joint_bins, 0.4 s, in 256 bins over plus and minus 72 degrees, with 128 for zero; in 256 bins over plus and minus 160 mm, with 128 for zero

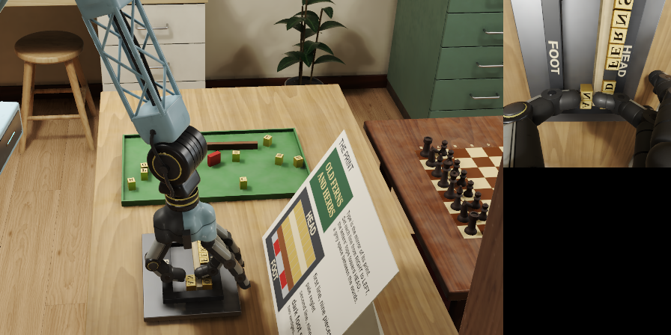R joints 12 31 -2 126 7 19 -30, 577 -116 38, 7 1 -100, 98 18 7, 15, tips 0 -21 158, 30 96 175, 0 18 159, -30 99 175. Torso joints 514. Camera 698 -1245 1030, -1 84 -55, 100 3 3

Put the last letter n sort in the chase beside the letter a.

128 127 128 128 128 129 128 33 128 128 128 128 128 128 128 129 129 128 128 128 128
